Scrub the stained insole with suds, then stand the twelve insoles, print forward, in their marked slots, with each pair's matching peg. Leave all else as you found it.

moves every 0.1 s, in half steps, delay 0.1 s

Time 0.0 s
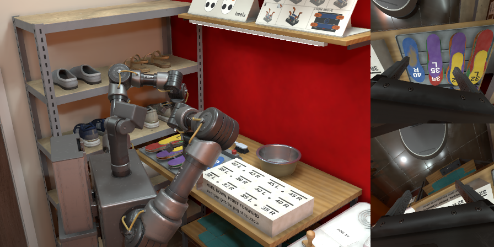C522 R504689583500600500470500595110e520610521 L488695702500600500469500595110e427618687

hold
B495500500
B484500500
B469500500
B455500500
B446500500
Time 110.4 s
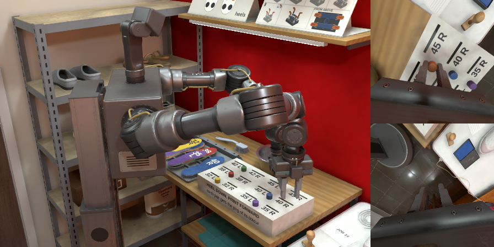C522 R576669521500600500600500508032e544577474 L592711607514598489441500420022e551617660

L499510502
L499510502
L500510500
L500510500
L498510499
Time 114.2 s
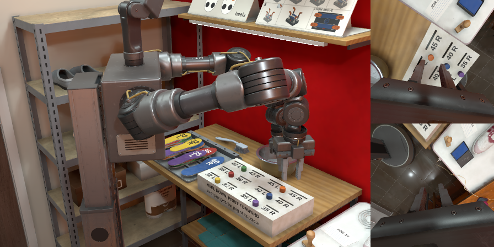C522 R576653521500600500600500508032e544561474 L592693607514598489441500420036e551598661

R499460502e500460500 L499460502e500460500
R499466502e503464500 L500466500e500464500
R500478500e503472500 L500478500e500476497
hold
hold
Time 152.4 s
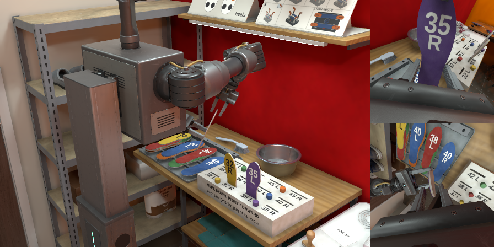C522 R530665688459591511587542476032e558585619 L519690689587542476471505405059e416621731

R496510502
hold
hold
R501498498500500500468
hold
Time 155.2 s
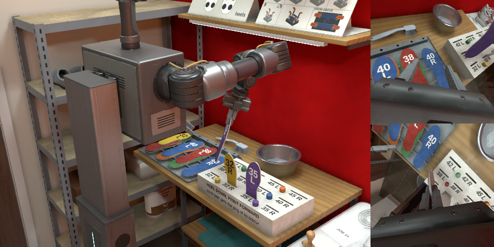C522 R544666658471596505596529503004e578579598 L505694707573568493498491400067e408608734

R550496400502472487500 L474520548494478531500
R551494401501472488500e533470425 L474520548493476530500
R553494400500472487500e529466424 L474520545493476530500
R551494398501472486500 L474520548494478531500
R549494402502474487500 L470520553494478531500
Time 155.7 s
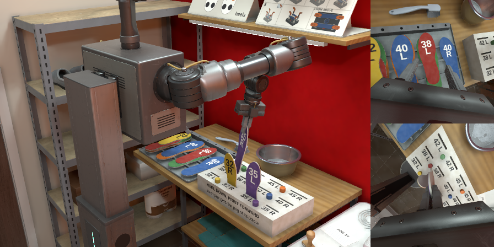C522 R558665632483598500594517528004e588571578 L498699720552585501522487403067e413602736

R551494401502474487500 L466522562494476531500e536484502
R550496400501474486500 L462526571493476530500e534488501
R547496400501474486500 L457530580493478530500e536494499
R541496398501476488500 L451532588493478530500e537500498
R533496400502482491500 L453532590493478530500e546508495
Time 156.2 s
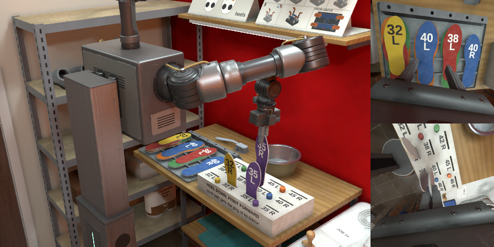C522 R571664605495600500586504551004e593567554 L488706738527596504545491411067e422599736

R523500402499488494500 L454534585494478528500e553520492
R513504410500494497500 L459538579495480526500e558528486
R504510431 L468540563497484520500
R500518453 L478538543499490514500
R497522478 L485534524500494510500
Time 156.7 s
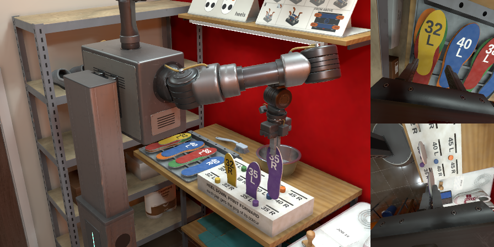C522 R576664583500600501581499559004e593568529 L478714758505600501561497421067e435604734

R496522495 L494524511e516530489
R496516502498500499500 L498514503
R496510502
R497504500
hold
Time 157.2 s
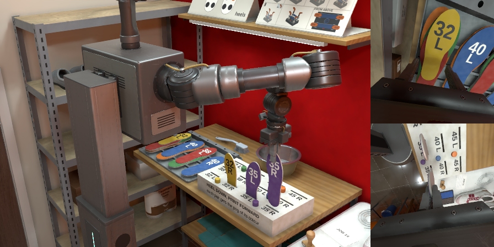C522 R576669579501600500581499559004e593572528 L475721762499600500564501423067e439610731

hold
R500500500
L500500500
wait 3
R500502500 L500502500
R499506502 L500506500
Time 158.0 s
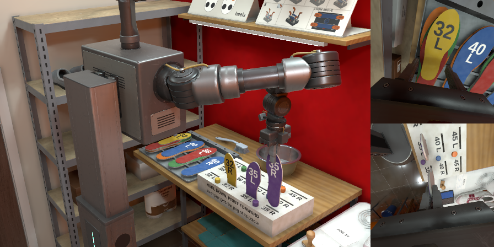C522 R576669579501600500581499559004e593572528 L475720762499600500564501423067e439610731

R497510500 L500510500
R497512500 L500512500498500499500
R497510500 L501512498
R500510500 L501510498
R500510500 L500510500
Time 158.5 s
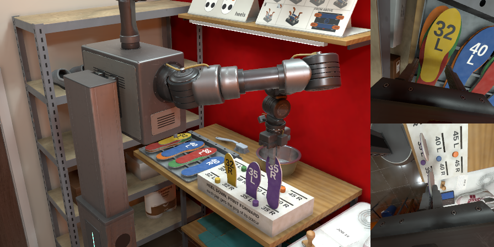C522 R575672579501600500581499559004e594574529 L475723762500600500564500423067e440612731

R500510500 L499510502
R500510500 L500510500
R500512500 L500510500
R500510500 L500510500
R500510500 L500510500
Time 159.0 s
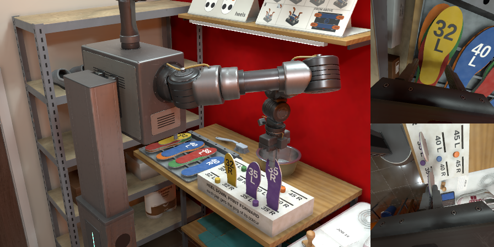C522 R575674579500600500581499559004e594576530 L475725762500600500564500423067e441615729

R498510499 L501510498
R498512499 L500510500
R500510500 L500510500
R500510500e501520496 L500510500
R500510500e500524493 L500508500
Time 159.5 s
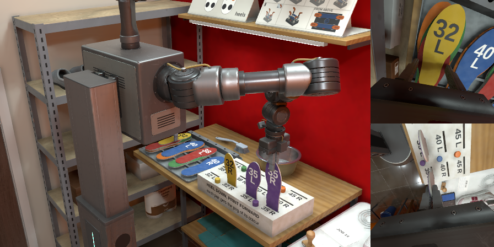C522 R575678579501600500581499559004e594578530 L475728762500600500564500423067e443617728

R501512498e501516496 L500504500
R500512500e502506501 L500500500500500500480
R499510502
R498510499
R500510500
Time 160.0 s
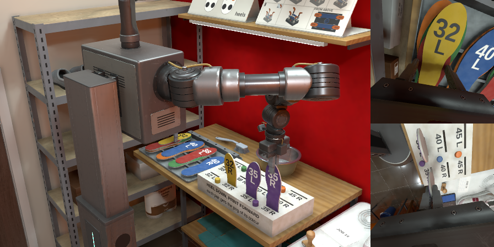C522 R575681579500600500581499559004e595581530 L475729762500600500564500423059e444618727

R500508500
hold
L500500500500500500491
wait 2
R500504500 L500490500
R500512500 L501480498501500498500
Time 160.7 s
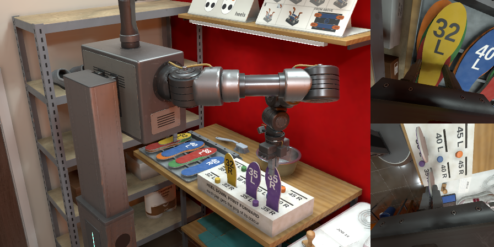C522 R575682579501600500581499559004e595583530 L475729762500600500564500423054e444618727

R500520500 L507466488501502496500
R500524500 L514458475500506493500
R498522499 L526450459501508488500
R498516499 L537450440502512484500
L546452425503514480500
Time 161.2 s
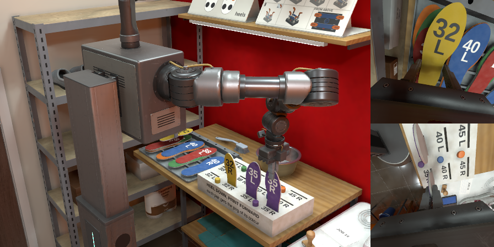C522 R575687579500600500581500559004e595586531 L479720757505600501561498421054e436609732

R501502498500500500522 L552458417502516477500
L555462414504518475500
R500498500 L553462415504518475500
R500490500 L550464420503518472500
R500476500 L546468425503518472500
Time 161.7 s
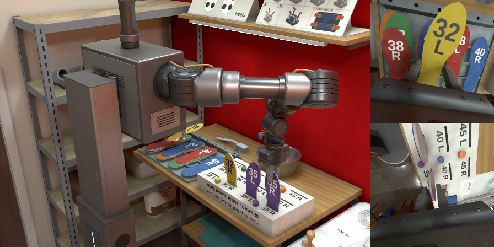C522 R575688579500600500581500559021e595587531 L491710738523597503549491413054e425604735

R498460503 L539472437504520471500e476502502
R496446509499502502506 L536474445504520471500
R490442527499506504500 L533476450503522470500
R482444547498512506500 L532478451504522468500
R473456570498518509500e502462571 L529478454504522468500
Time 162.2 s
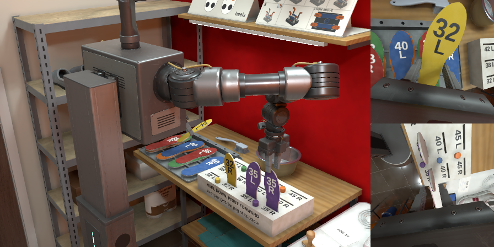C522 R574677581499600500582501558032e595580532 L503701719550587500527484405054e419605735

R465468586497520510500 L531476456506520469500
R461478598498522513500 L532476454506520469500
R461482603498526513500 L530478453506522469500
R461484603498526513500 L529476452504522468500
R458482603498526513500 L529474452504520468500
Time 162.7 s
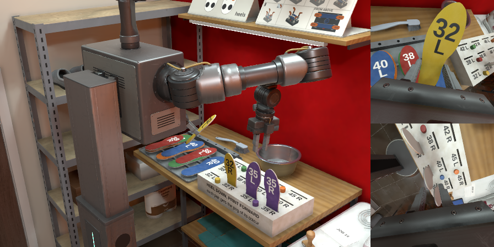C522 R565669604489599499591510541032e594574554 L511695707571570492504484401054e413611734

R458480603499526512500 L528474453506520469500
R458480606500524513500 L526474452506520469500e506524492
R459482604500524513500 L522478457503518472500
R459484604498526513500e471504578 L520482463502516477500
R461482606498526513500e467504578 L515488474503512482500
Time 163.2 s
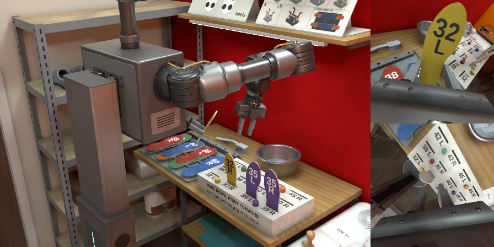C522 R554664632478597501596522519032e589575577 L518689695585549480482491402054e413618732

R461480606499526512500e465504574 L509492484503508490500
R458480606499526512500e461506573 L503494492
R458482603499524512500e456508572
R461482603499524514500e449510572
R462482601499524512500 L501500498
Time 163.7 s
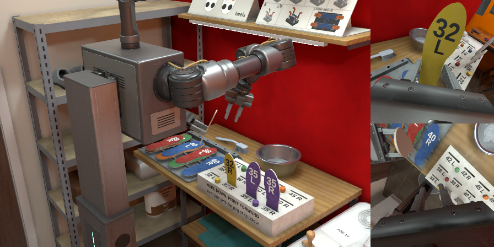C522 R543659660467594505594533495032e578577597 L521687691587542475476494403054e414620731

R465484594499524512500
R471486578500520510500
R478488559501514506500
R485492536500508503500
R494496515
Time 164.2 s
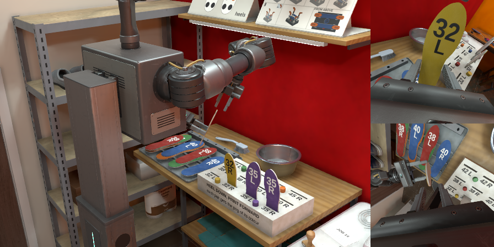C522 R535655681460591510588542478032e564578613 L521687691587542475476494403054e415620731

R499500504502502501500
hold
R501500498
hold
R497506500
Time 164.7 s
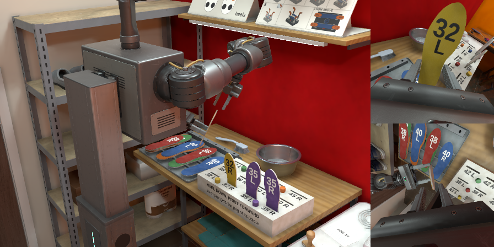C522 R534655684459590512587543476032e563578614 L521687691587542475476494403054e415620731

R493516502
R488528503
R485536504
R482540504
R481540506
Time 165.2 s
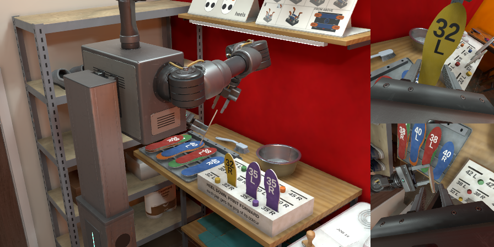C522 R532660685459590511587543476032e562582616 L521687691587542475476494403054e415620731

R485530504
R490520500
R496510499
hold
R500500500
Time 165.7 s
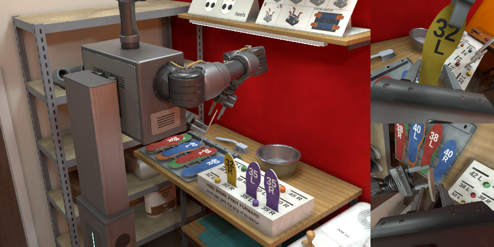C522 R529667686459590512587543476032e560587617 L521687691587542475476494403054e415620731

R500500500500500500468
hold
hold
hold
hold
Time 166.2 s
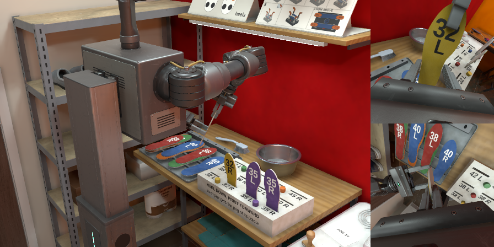C522 R529667686459590512587543476005e560587617 L521687691587542475476494403054e415620731

hold
L500498500501500498518
hold
hold
L500500500500500500500
L497500500
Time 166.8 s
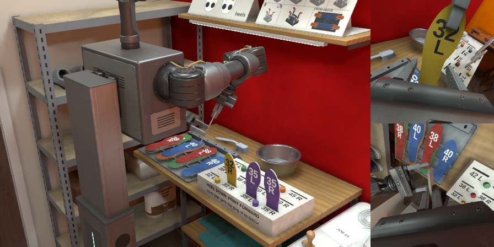C522 R529667686459590512587543476004e560587617 L521686691587542476475495403072e414620731

L492496501
L483494502499498502509
R499498494500496497500 L476496505500496507500
R498498486501492496500 L475502506499492512500
R499500474500486493500 L479510504498488519500
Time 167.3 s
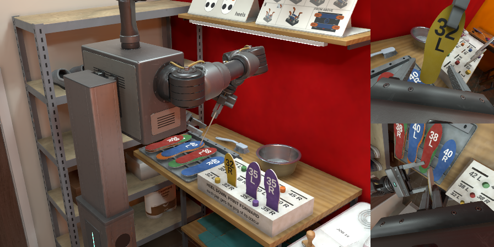C522 R528667685460591511588541477004e560587617 L517686692586545477478493403081e412619731

R499500464503480490500 L484522501498486526500
R498500456502472487500 L494530498497484530500
R498500449502468484500 L499534494496482532500
R498502446502468484500 L499534494496480532500
R496502445502466484500 L499536494496480535500
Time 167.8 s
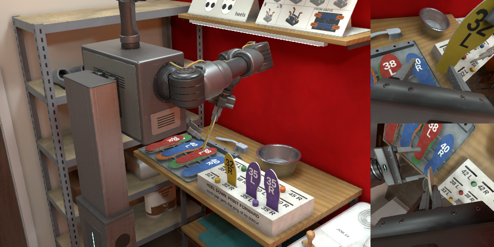C522 R528667675469595505595531499004e564583614 L514693691576564487495487401081e415616732

R496502445502466484500 L499536494496480535500
R498498446502468484500 L499534494498482533500e576480499
R497500448502468484500 L499534494498482533500
R498500449502466484500 L498534493498482533500
R498500449502466484500 L496534495495480534500
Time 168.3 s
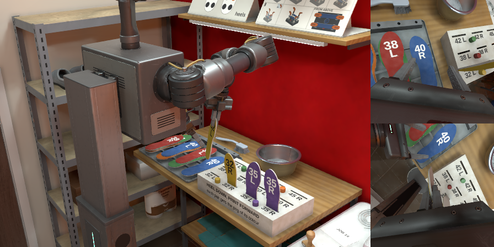C522 R527668660483599500594516529004e567577611 L514702690554584497516485402081e433613732

R498500449502468484500 L495532494495480534500
R497502450502470484500 L498532493498480533500
R498506453502472487500 L496532492498480533500
R500512463503478490500 L496532492496480535500
R502516474500484493500 L496532492496482535500
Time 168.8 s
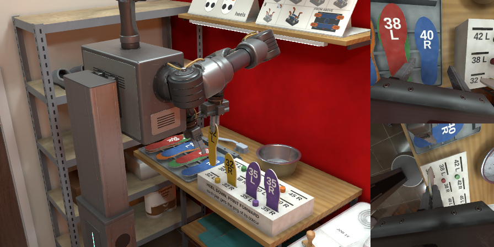C522 R527669648497600500584503554004e567572609 L513711689528596501538490408081e453612726

R502520484499490494500 L496534492497484530500
R502522491 L496538492497484528500
R501518496 L498538493498488523500
R501512496 L499534494498492516500
L500528497500494507500
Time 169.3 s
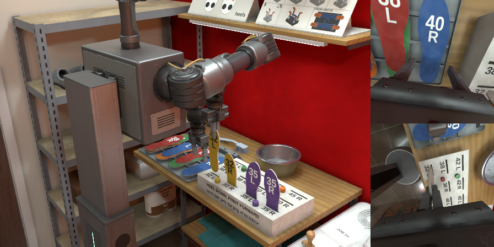C522 R527673644500600500580500559004e567574610 L512720687504600500551498414081e468616716

L498522499
L497512500502500501500
R499500502
hold
L501500498
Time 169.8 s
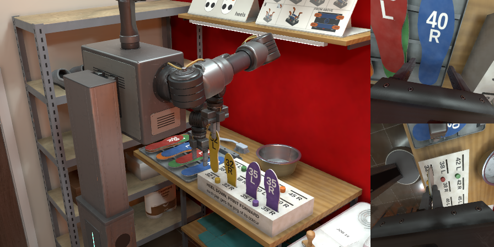C522 R527674644500600500580500559004e567575610 L512725687500600500553500415081e470619713

hold
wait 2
R500502500 L500502500
R500506500 L500506500
R500510500 L500510500
R502510501 L500512500
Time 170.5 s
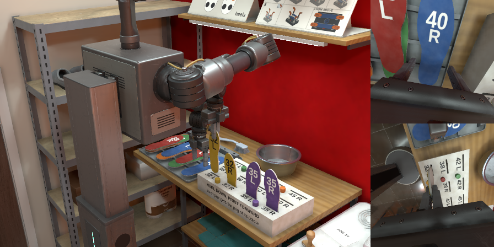C522 R527675644500600500580500559004e567575610 L512725687500600500553500415081e470620713

R502510501 L500512500
R500510500 L500512500
R498510499 L500510500
R498510499 L500510500
R501512498 L500512500
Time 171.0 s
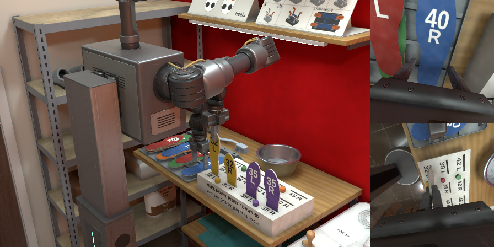C522 R528678644500600500580500559004e567578610 L512728687500600500553500415081e470622712

R501512498 L500512500
R500510500 L500512500
R500510500 L500512500
R500510500 L500512500
R500510500 L500510500
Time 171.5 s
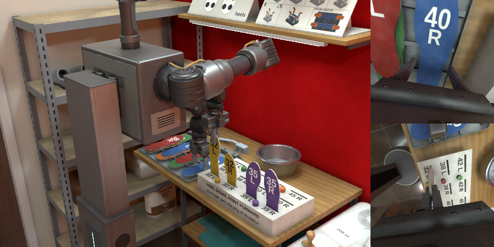C522 R528681644500600500580500559004e567580610 L512732687500600500553500415081e470624711

R500510500 L500508497
R500512500
R500510500 L500500500500500500480
R498510499
R498510499
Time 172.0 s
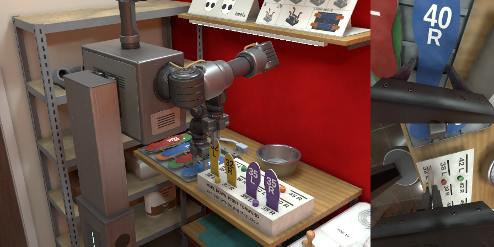C522 R528684644500600500580500559004e567582611 L512733686500600500553500415081e470625710

R500512500
R500510500
R500510500
R500508500 L500500500500500500492
hold
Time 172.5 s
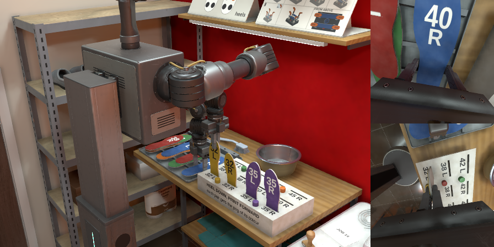C522 R528686644500600500580500559004e567585611 L512733687500600500553500415068e470625710

hold
hold
R501506498e499498502 L500490500
R501512498 L500478500
R500520500 L500464500501502496500
R498526499 L502458501502506491500
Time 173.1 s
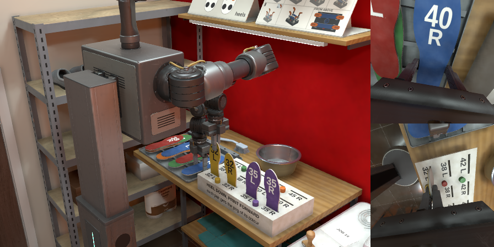C522 R528688644500600500580500559004e567585611 L512731687500600500553500415068e470624711

R498522499 L503454502501510486500e478466533
R500514500 L505454504503514480500e470466537
R500508500 L504458505505518474500e458472539
R498502499500500500522 L505464504504520471500
L506466505504520468500
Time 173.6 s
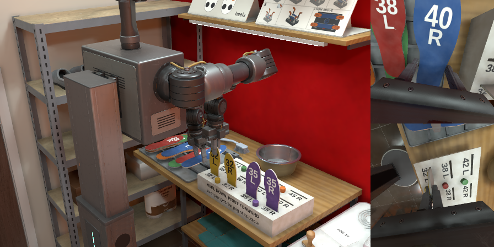C522 R528693644500600500580500559004e566589612 L513721687513599502545496411068e463616720

R500498500 L506466505504522468500
R500490500 L506466505506522469500
R500478500 L505464504506520469500
R499462502 L506464502504520468500
R499448504500502503506 L504464501504522468500
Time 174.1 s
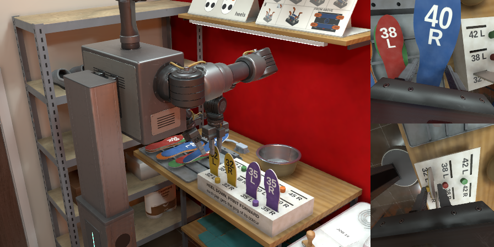C522 R528692644500600500580500559026e566588612 L515711688540592501525490404068e448614728

R502438511499508504500 L504464501505522466500
R506436519498514506500 L504464501505522466500
R506442532498520509500 L505464504504522468500
R508450543498526513500 L505462504504522468500
R510456550498530516500 L505462504505520466500
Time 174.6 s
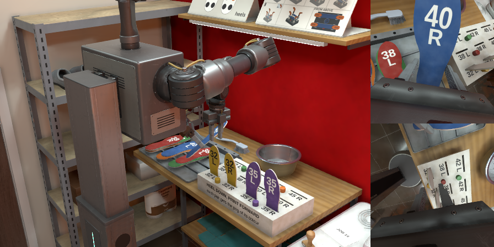C522 R528676648496600499586504552032e568578609 L516701689566575494500491400068e429615732

R509458552497532518500 L504462501507520468500e454508501
R509460552497532518500 L503462500507522468500e462502501
R510460553498532516500 L501464498506522469500
R510460553498534516500 L500468500503518472500
R509460554498534516500 L502470501502516477500
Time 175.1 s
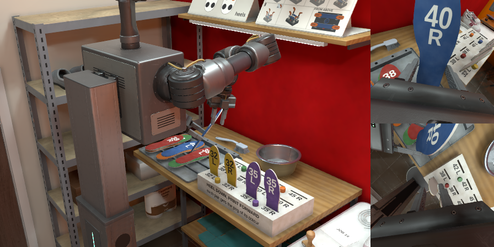C522 R531665662480598500595519525032e568575609 L517691689582554483479500402068e417617732

R508460556498532516500 L500478500503512482500
R509460554498532516500 L500486500501508488500
R510460553498532516500
R510460553496532515500
R508464549496528515500 L501500498
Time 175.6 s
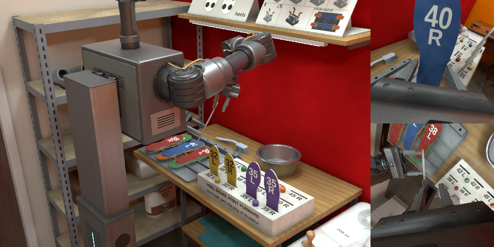C522 R533654677467594506594534495032e565574612 L517686690587542475471505405068e414617732

R507470540499524512500
R504480528500518507500 L500500500501500498500
R504486518501512506500
R501492508
hold
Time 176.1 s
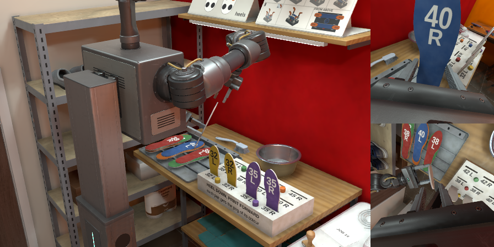C522 R535647686460591511588542476032e561573616 L517686690588542476471506405068e414618732

R500500500500500500500
hold
hold
R498504499
R494510501
